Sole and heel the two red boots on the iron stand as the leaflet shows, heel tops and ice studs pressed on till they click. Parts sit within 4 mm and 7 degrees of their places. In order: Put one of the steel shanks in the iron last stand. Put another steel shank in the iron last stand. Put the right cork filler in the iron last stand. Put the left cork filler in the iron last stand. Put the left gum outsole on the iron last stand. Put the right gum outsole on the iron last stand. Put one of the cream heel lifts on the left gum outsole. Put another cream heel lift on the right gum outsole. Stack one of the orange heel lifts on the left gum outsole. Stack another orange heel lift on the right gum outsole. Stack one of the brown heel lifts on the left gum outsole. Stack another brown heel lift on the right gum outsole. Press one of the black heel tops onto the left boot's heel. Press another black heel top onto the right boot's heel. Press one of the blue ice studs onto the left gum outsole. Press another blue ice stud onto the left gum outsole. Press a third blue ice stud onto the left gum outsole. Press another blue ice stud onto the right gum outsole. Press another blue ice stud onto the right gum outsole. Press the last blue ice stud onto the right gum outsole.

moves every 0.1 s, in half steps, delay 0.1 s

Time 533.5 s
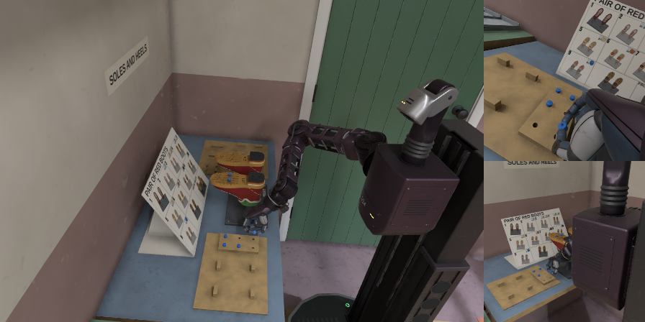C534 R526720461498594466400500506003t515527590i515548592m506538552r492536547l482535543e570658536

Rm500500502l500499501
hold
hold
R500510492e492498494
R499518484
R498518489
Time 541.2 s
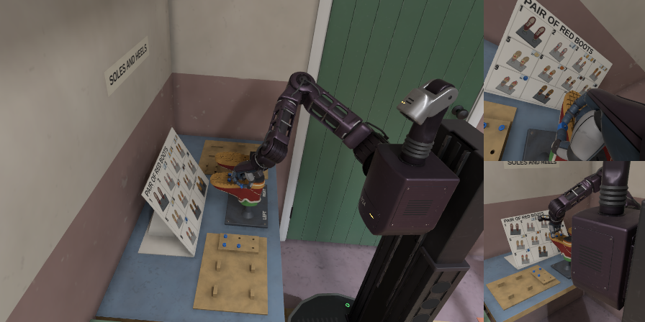C534 R512679476500600499415500553003t515528590i515548591m506537553r492535547l482534543e558604519

R438508568501538501500e490510495
R442528564501538501500e479524492
R455532552503534500500
R469526534503526500500
R484516518501516501500
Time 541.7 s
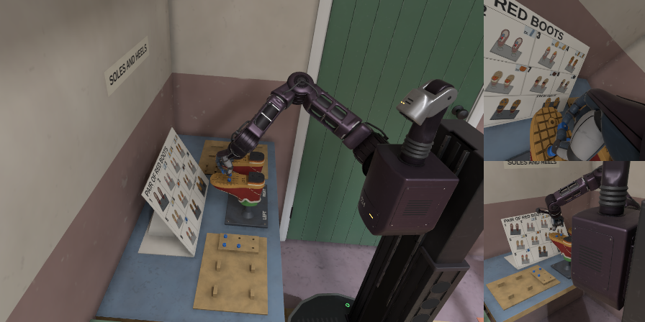C534 R495678495500600500442500581003t515528590i515549591m506537553r492535547l482534543e555606517

hold
hold
hold
R500510497503500503500
R497518494507498505500
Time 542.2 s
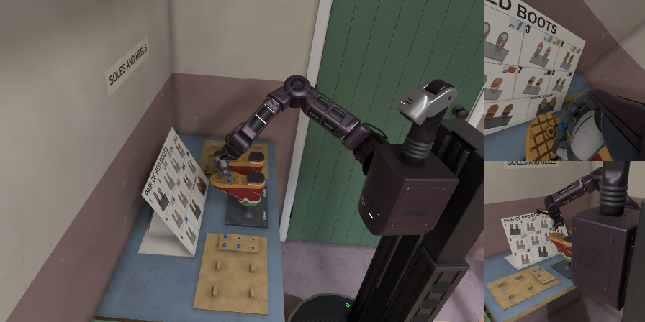C534 R493680497500600500448500585003t515528590i515549591m506537553r492535547l482534543e554608516

R500518494
R502512496
R501510499
R501510499
R501512499
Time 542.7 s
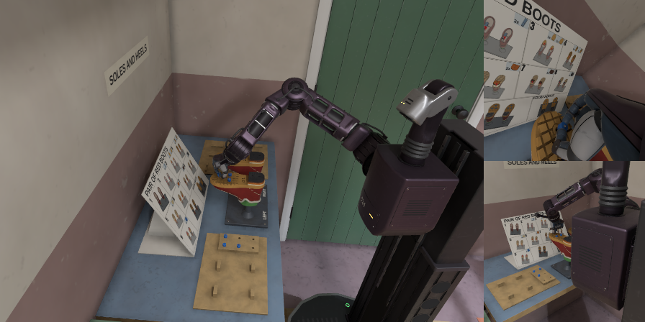C534 R492684497498600503447496585003t515528590i515549591m506537553r492535547l482534543e552610514

R501512499
R501508499
hold
hold
Rt501503498i501496498r500501500
Rt499500500i500499500r500500499
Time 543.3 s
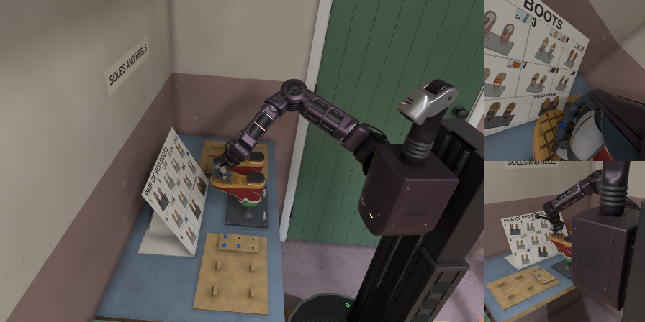C534 R492686497498600503447496585003t515528590i515549591m506537553r492535547l482534543e552611514

Rt500498500i500502500r500499500
Rt500497500i500504500r500499500
hold
Rt500498500
R503494497499502499500i499501500
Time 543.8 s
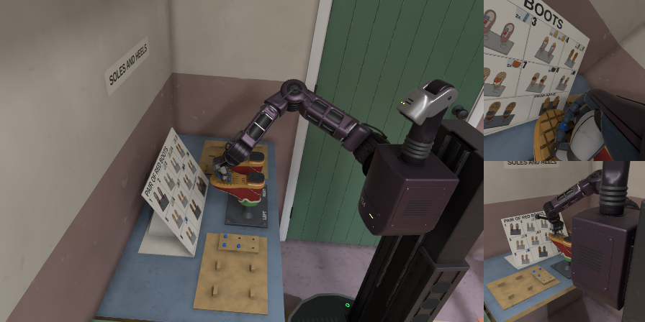C534 R492686497498600503447496585006t515525590i516551591m506537553r492534547l482534543e551611514

R503482497494502497500
R501480499494500497500t500504500i500496500m499499509r500500508l500499507
R501490499
Ri501495500
R501500499t500503500i501495500
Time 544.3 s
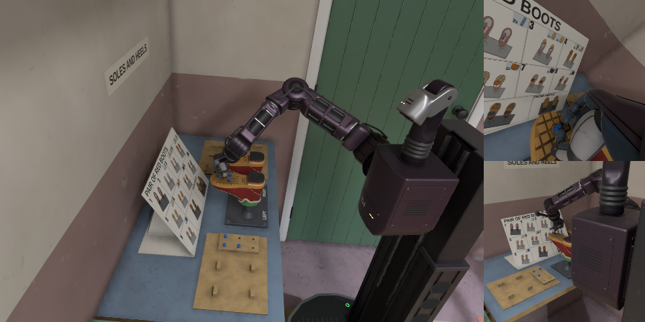C534 R493683497500600500447500585004t515527590i515550591m505536559r492534553l482533548e553610515

Ri500495500
Rt500503500i500495500
Rt500503500
Rt500504500
R501504499t500504500
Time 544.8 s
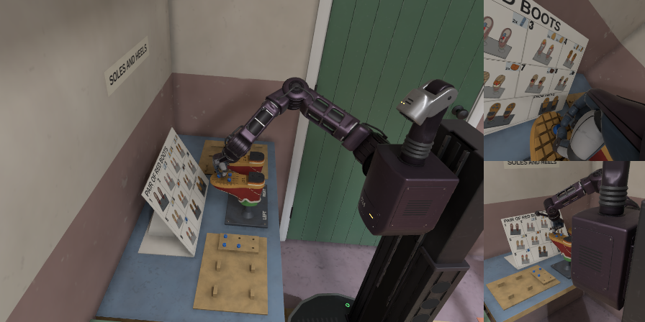C534 R493683497500600500447500585000t515530590i516544592m505536562r492534555l482533550e553610515

R501508499t500504500
R501512499t500504500
R503514497t500502499i500497498
R501516499t501503498i501495497m500500499r500500499l501500498
Rm500500498r500500498
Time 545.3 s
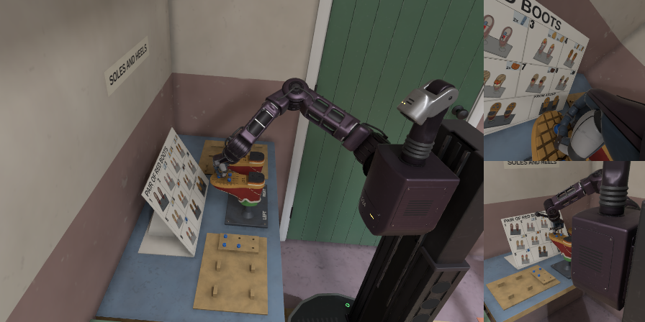C534 R493684497499600500447500585000t514533590i516544592m505536562r492534555l482533550e552610515

hold
Rm500500498r500500498l500500498
hold
R501502499e502490496
R501482499
R503462486500494500500
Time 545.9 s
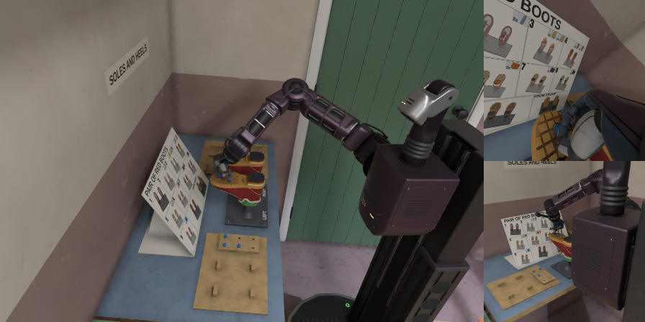C534 R493684497500600500447500585000t515532590i516543591m505536559r492534553l482533547e552610515

R510454466500484500500t500504498
R515472448500474500500i501496498
R515506437500468500500t500505498i501495498
R514532435500464500500t500504498i500497498
R514546441500462500500t500498500i499504500m500500501r500500501l500500501e486510485
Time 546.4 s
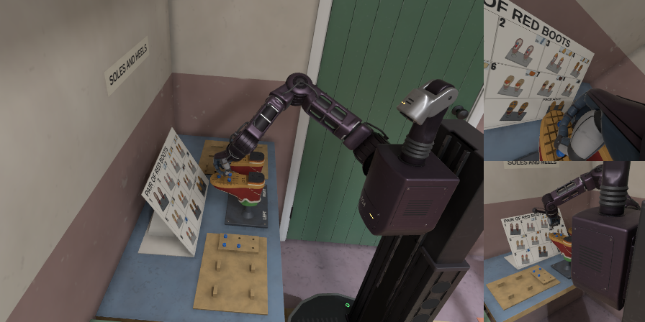C534 R495677487500600500433500575000t515533590i517542591m505536559r492534552l482533547e554606514

R514554447500462500500t500492502i498511501m500500502r500500502e485522492
R513558450500462500500t500490501i498513501l500499502e484540504
R512560451500462500500m500500502r500500502l500500501e484548506
R510560452500460500500m500500502l500500501e487558512
R512562454499460501500l500500501e489566515
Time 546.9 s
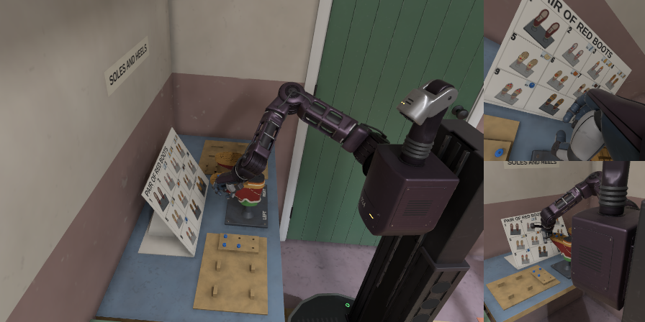C534 R498692473500600501411500546008t514525591i515554592m505536561r492534554l482533549e549614512

R512564459499462501500e494572517
R510566466499464501500e495564510
R507570475500462500500e501564513
R505566485500466500500e505558517
R503554494499472501500e505536512
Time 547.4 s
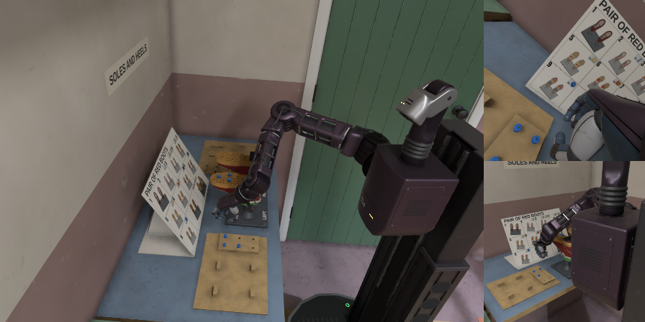C534 R500709463500600501401500511010t514523591i514556592m505536562r492534555l482533550e547632515

R501536499499482501500e507518507
R501518499500492500500
hold
hold
hold
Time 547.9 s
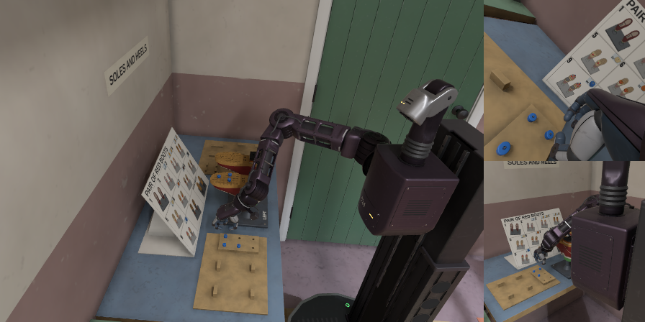C534 R500717462500600501400500497010t514523591i514556592m505536562r492534555l482533550e547638516

R503518500
R503536500
R501540499
R501536499
R501528499
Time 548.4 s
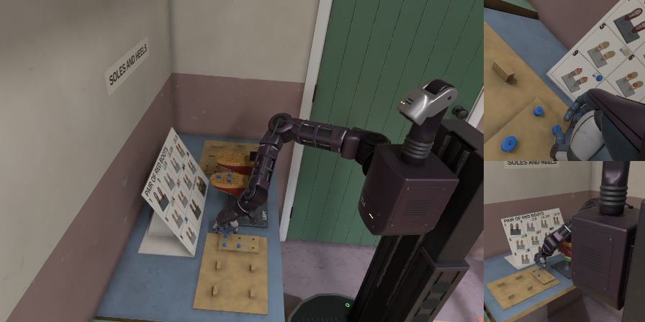C534 R500724463500600500400500497010t514523591i514556592m505536562r492534555l482533550e547642515

R501516499
R503508497
hold
hold
R501504499t500505500i500495501
hold
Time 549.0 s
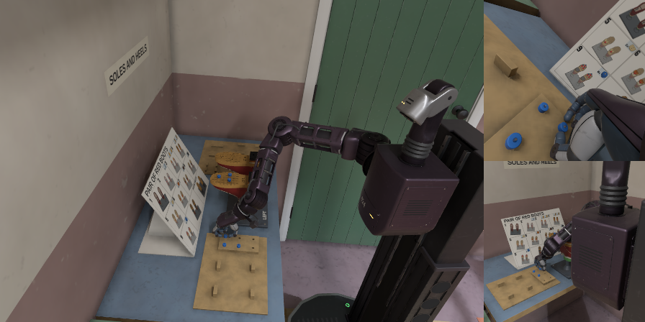C534 R500727463500600500400500497010t514523591i514555591m505536562r492534555l482533550e547645514

hold
Ri501495500
Rt500497500i501495500
Ri501495500
Rt500500499i500499499
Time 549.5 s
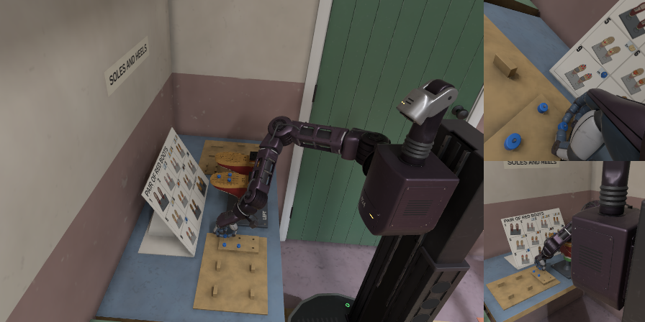C534 R500727463500600500400500497004t514526591i515550592m505536562r492534555l482533550e547645514

Rt501505497i500498498m500500499r500500499l501500499
Rt501508496i501496497m500500497r500500497l501500498
Rt501507497i501494497
Rt501506498m500500497l501500498
Rt500504499i500496499m500500497r500500498l501500498
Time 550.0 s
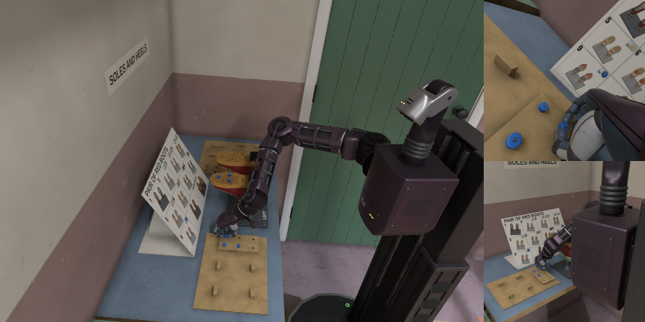C534 R500727463500600500400500497002t515528589i516549590m505536560r492534553l483533548e547645514

Rt500502500i500498500r500500498
Ri500497500m500500497r500500498l500500498
Rt501503499i501497499r500500498
R501500499t501505498i501495498m500500498r500500498
R501494499m500501498l500501499
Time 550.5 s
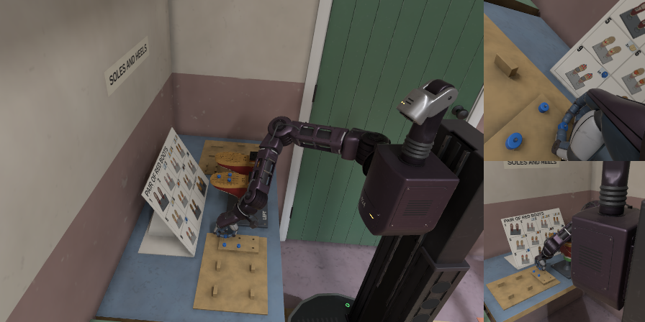C534 R500727462500600500400500497003t515527590i516549591m505536556r492534550l483533545e547645514

R501484499r500501498l500501499
R501474499t500502499i500498499e501472507
R501466499r499501499l500501499
R501448499500504500500m500500501r499501500l500501500
R501430501500510500500t500503499i500497499
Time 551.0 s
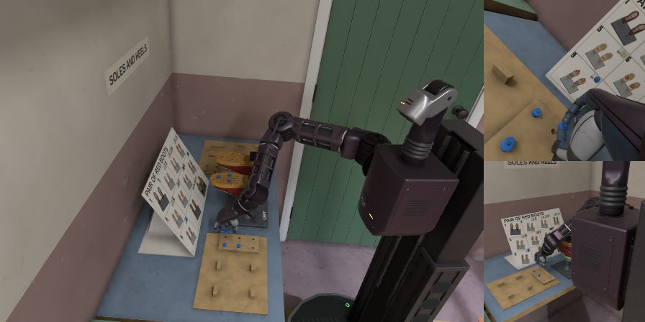C534 R500720463500600500400500497003t515527590i515549591m505537554r492535548l482534544e547641515

R501416510500514500500e511446515
R502408517500516500500t500504499i500496499e517438522
R503406527500518500500t501505498i501495498e524442526
R504410537501518499500t501506498m500500499r500501499l500500499e530448530
R505414544501518499500i501494497e535452533
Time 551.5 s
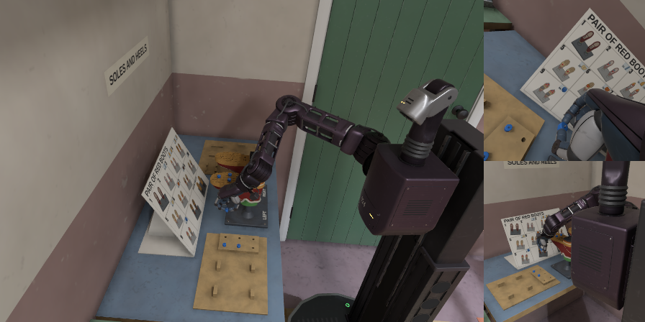C534 R501696468499600500401499512003t515527590i515548592m505537555r491535548l482535544e551627521

R504416548500518500500t500507497i501493496m500501498e540456534
R505424558500516500500
R504434570501516499500t501508497i502492496r500500499
R507454581501518499500
R506474589500518500500
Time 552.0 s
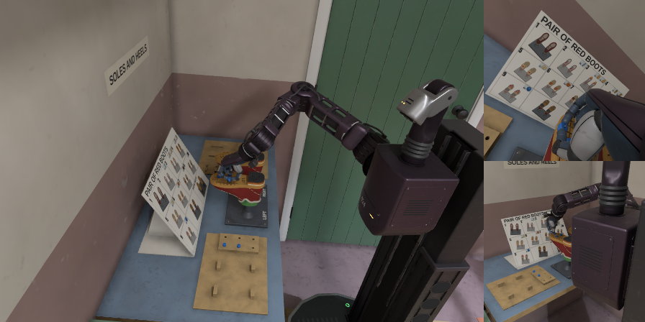C534 R502676484500600500404500528003t514528590i516548592m505538553r491536547l482535543e562618531

R506494595500518500500
R506508598501518499500t501507497i500493496e551516538
R506518595503518500500t501508497i500492496
R506522592501518501500
R508524588500518500500
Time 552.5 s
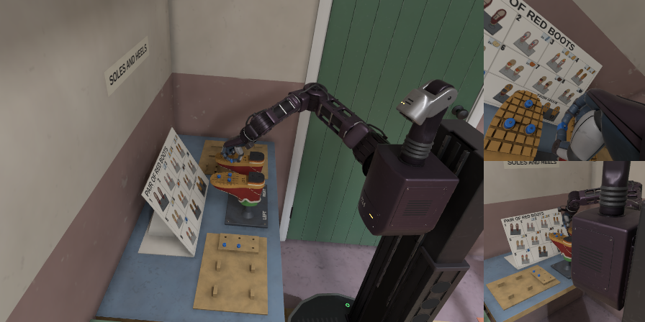C534 R503676511500600500410500543003t515528590i515548592m505538553r491536547l482535543e576622542

R505522579501516499500t501507497i501493496
R503518560503514500500t501508496
R504512540501510501500
R502506520500506500500t501507497
Rt501504498i501495497l500501500
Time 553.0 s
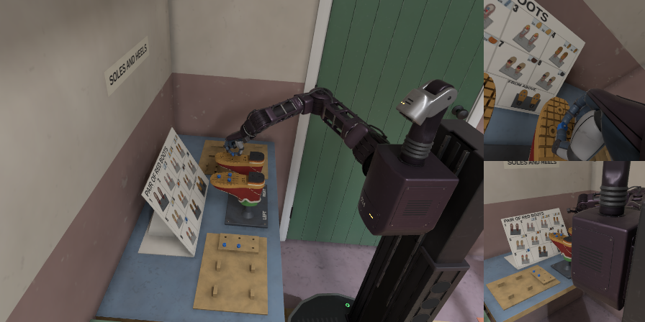C534 R504680528500600500416500554003t515528590i515548592m505538553r491536547l482535543e584628547

Rt501503499i501496498m500499501r500500501
Rm500499502l501500501
Rr500500502
hold
R500506497503500503500
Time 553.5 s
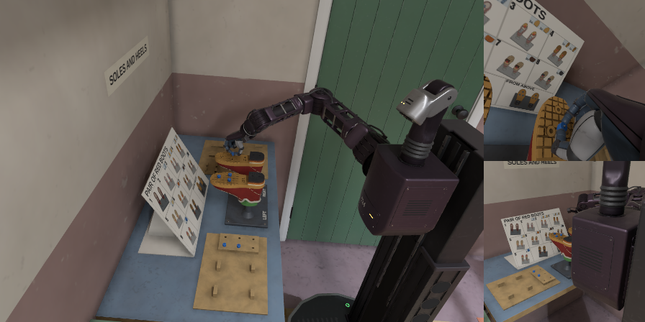C534 R504680528500600500416500555003t515527591i516548592m505537554r492536549l482535544e584628547

R499514496505500506500
R499516496504500504500
R502512496
R502510496
R500510497
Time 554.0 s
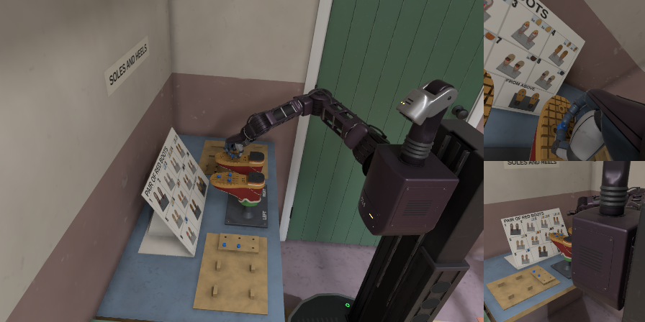C534 R504683528498600502416497555003t515527591i516548592m505537555r492536549l482535544e584629547

R500512497
R501514499
R501512499
hold
hold
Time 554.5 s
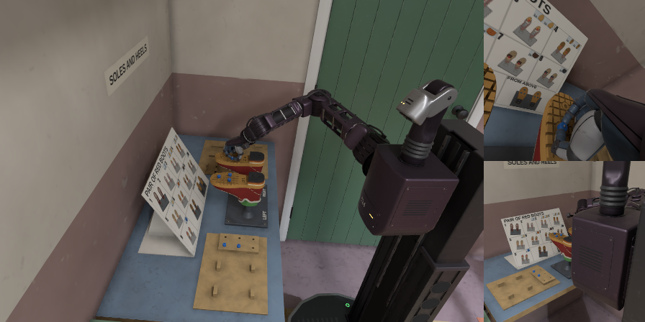C534 R504686528498600502416497555003t515527591i516548592m505537555r492536549l482535544e583630546

Rt500503499i500497499m500500501
Rt500501500i500499500m500500501
Rt500499500i500501500m500500499
Rt500497500i500503500m500500499
Rt500496500i500503499
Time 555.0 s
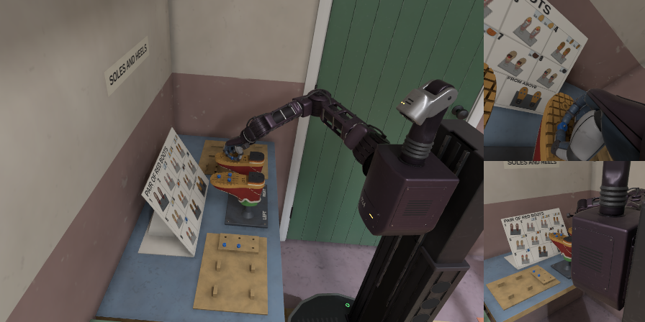C534 R504686528497600502416497555004t515526591i515549592m505537555r492536549l482535544e583630546

Ri500503500
Rt500500499i500503500m500500503r500500502l500500501
Rt500501500m500500504r500499502l500499502
Rm500500504r500498503l500499503
R500488497499500499500i499501500m500500504r500498503l500499503
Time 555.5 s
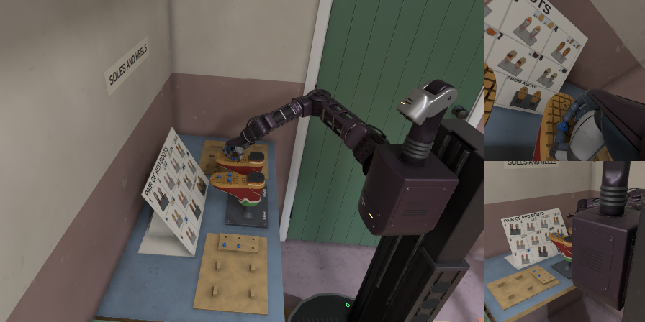C534 R504686528498600502416497555008t515524590i515553592m505537557r492535551l482534545e583630546

R500478497496500496500t500505500i500495500m500500505r500499504l500499504
R503484497
Rm500500502r500500502
Ri501495500
Ri500495500
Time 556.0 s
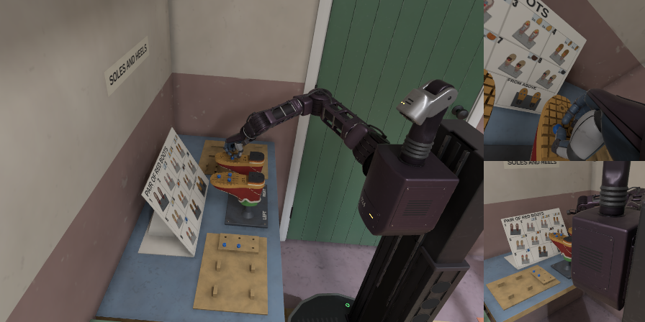C534 R504683528500600500416500555002t515529591i515549592m505537562r492534555l482533550e584629547

Rt499502500i500495500
Rt499503500i500496499
Rt500504500
R500502497t500504500
R500506497t500505500i500499500
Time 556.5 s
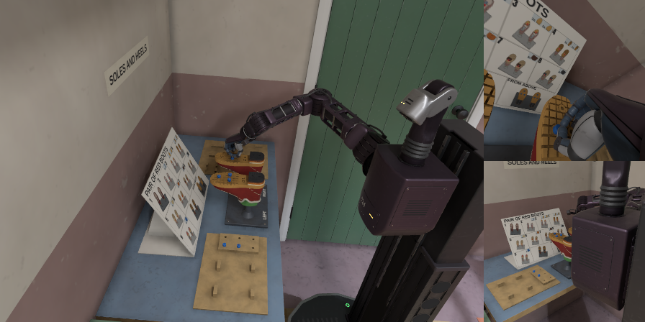C534 R504683528500600500416499555000t515532591i516543592m505537562r492534555l482533550e584629547

R501512499t500500499
R501514499t501502498i501497498m500500499r500500499l501500499
R501516499t501504497i501495497m500500498r500500498
R501514499500500497500m500500497l500500498
Rr500500498
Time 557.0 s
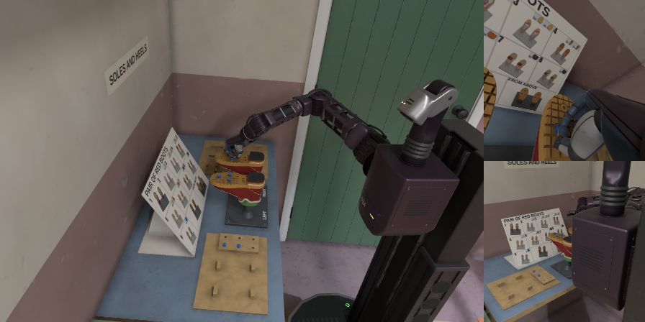C534 R504684527499600500416499555000t514533590i516542590m505537561r492534554l482533549e583629546

Rm500500498r500501498
Rl500501499
R503508500
R503492500
R503472494
R504460466
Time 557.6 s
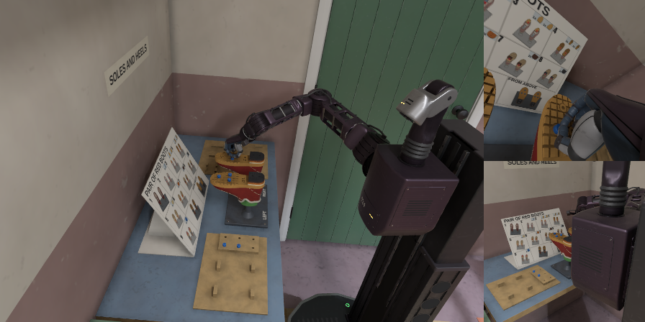C534 R504683528500600500416500555000t514534590i516542591m505537559r492535552l482534547e583629546

R507460437500498500500t501505498i501495498e482474489
R509468415500496500500t501506497i501495497e474466483
R511478403500494500500
R513484396t501502498i500499498m500500501r500500501
R511488397500496500500t500495501i499508500m500500502r500500502l500500501e451454458
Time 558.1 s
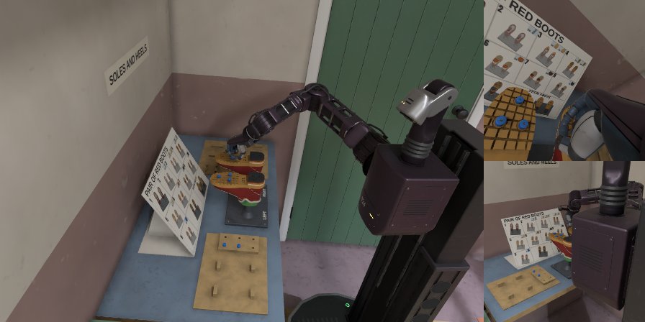C534 R506674508500600500415500552000t514534590i516542591m505537559r492535552l482534547e577623543

R511496397500494500500t500490502i498513501e450440448
R514504397499494499500t499490502i498512501m500500502r500500502l500500501e449440438
R513520401499494499500t500493501m500500502l500500501e446454433
R511536406500494500500t500497499e444466427
R511554414r500499501e444482427
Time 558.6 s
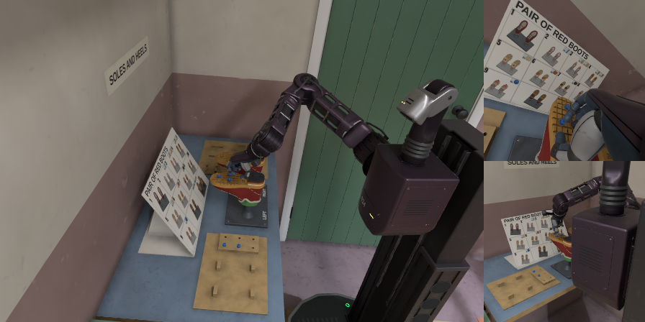C534 R509675481500600500412500548010t514524592i514555591m505537562r492535554l481534549e563610527

R510568425500496500500e445508431
R508578435500494500500l501499501e449530441
R508584444499494499500e453544446
R508590449499494499500e457552450
R506592454499494501500e462558453
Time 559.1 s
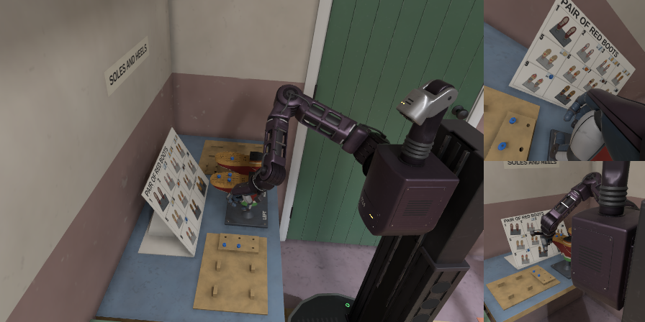C534 R511695462501600501410500544010t514523590i514555591m505537562r492534555l482533550e547613509

R506588459499494501500e469560455
R506580462e475556455
R505560471500496500500
R505542479
R503522489
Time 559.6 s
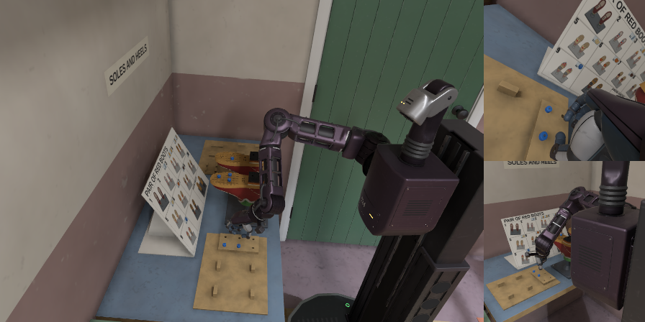C534 R512716453501600500408501540010t514523590i514555591m505537562r492534555l482533550e539629496

hold
hold
R503518500
R503536500501498501500
R501542499
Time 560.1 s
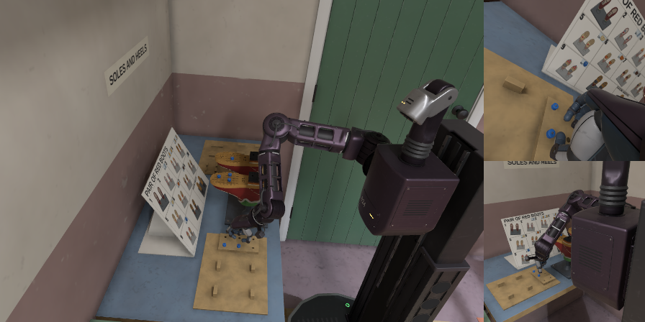C534 R512720452501600500408500540010t514523590i514555591m505537562r492534555l482533550e538632494

R501538499
R503526497499500501500
R503516497
R501508499
hold
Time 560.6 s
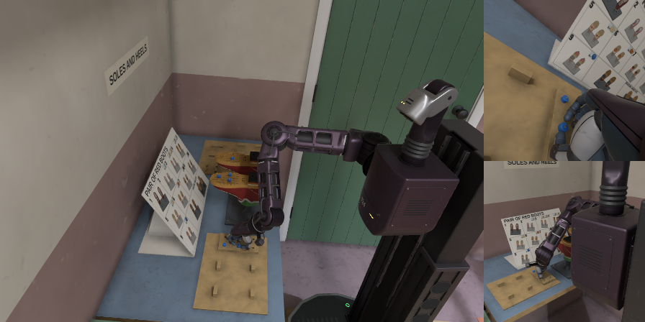C534 R512727452500600500408500539010t514523590i515555591m505537562r492534555l482533550e538639493

Rt500505500i500496501
hold
Ri500496501
Ri500495500
Rt500497500
Ri500495500
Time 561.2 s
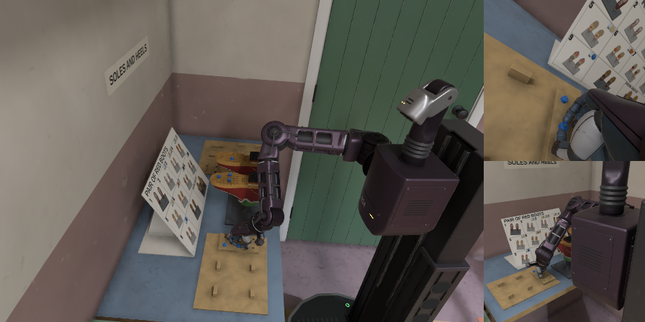C534 R512727452499600500408500539004t514527590i515552591m505537562r492534555l482533550e538639493

Rt500500499i500499499
Rt501506498i501498499m500500498r500500498l500500498
Rt501509496i501496497m500500497
Rt501507497r500500497l501500498
Rt501507497i501494497m500500497l501500498
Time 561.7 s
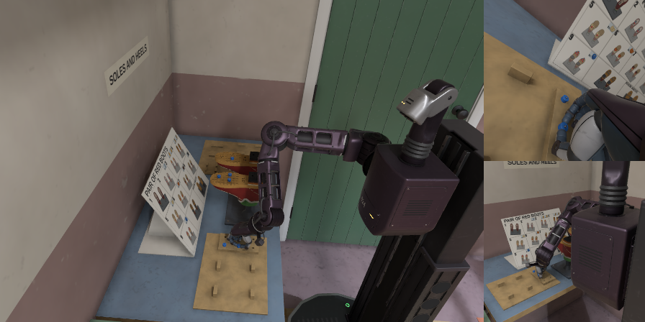C534 R512727452500600500408500539003t515527590i516549591m506537560r492534554l482533548e538639493

Rt501507498m500500497r500500498
Rr500500498l500500498
R501500499m500500497r500500498l500500498
R501492499e499486496
R501482499i501493497m500500498r500500498l500501498
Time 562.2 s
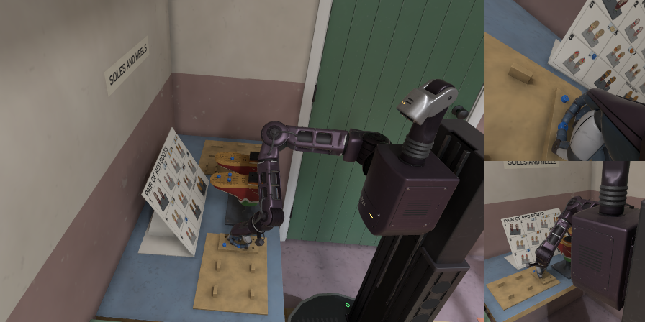C534 R512727452500600500408500539002t515528590i516549591m506537556r492533551l482533546e538639493

R501474499m500500498r500500498
R501464499
R500444500500502500500
R500424506500504500500t501507497m500501499r500501499l500501499e510438520
R499412523501504499500e520426536
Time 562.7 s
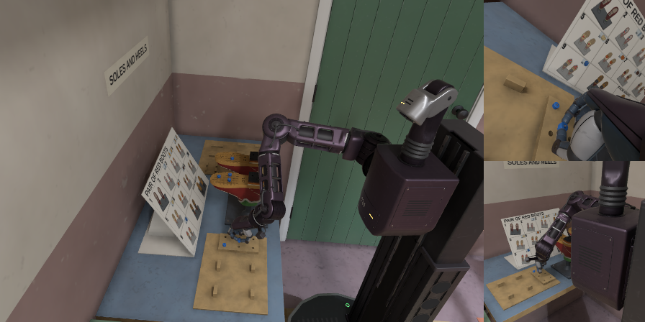C534 R512718452500600500408500540002t515528590i516549591m506537553r492533549l482534544e539632495

R498410540501504499500e529428549
R496414552500504500500e539436560
R496420561500504500500r499501499e547442566
R496422566500504500500e554448567
R496424566501506499500
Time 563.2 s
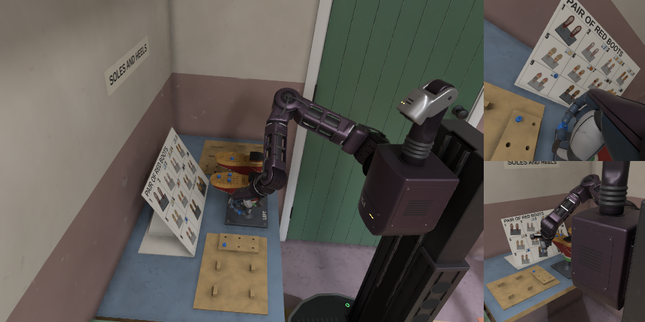C534 R511694464500600500410500543003t515528590i516549591m506538553r492534548l482535543e547614509

R496426569501506499500
R494430573
R494438579501504501500
R492448586501506501500e567496558
R492462592501506499500e564506555
